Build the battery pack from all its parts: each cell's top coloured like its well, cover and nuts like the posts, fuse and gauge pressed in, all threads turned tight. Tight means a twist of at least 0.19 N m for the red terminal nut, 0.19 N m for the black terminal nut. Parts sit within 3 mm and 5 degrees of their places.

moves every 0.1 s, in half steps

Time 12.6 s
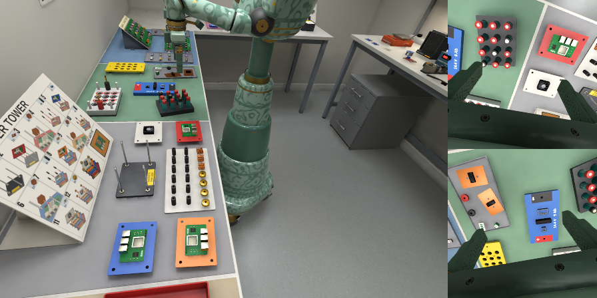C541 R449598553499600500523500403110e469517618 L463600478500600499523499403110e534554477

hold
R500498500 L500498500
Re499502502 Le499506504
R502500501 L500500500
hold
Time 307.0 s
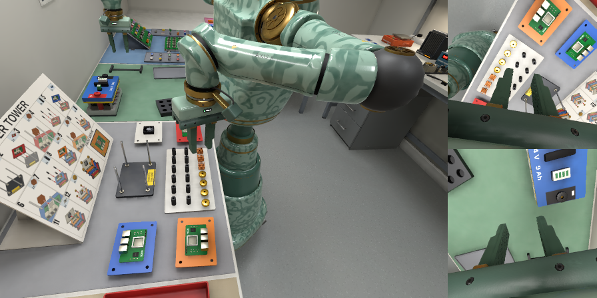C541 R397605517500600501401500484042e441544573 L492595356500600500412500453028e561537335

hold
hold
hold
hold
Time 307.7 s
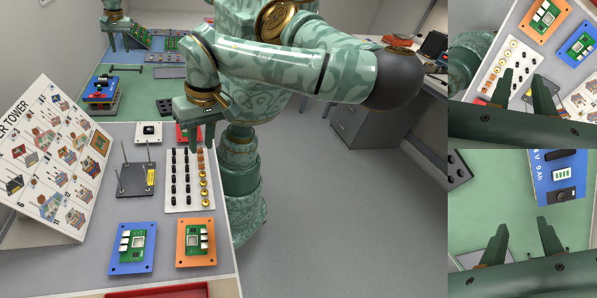C541 R397605517500600501401500484042e441544573 L492595356500600500412500453028e561537335

done
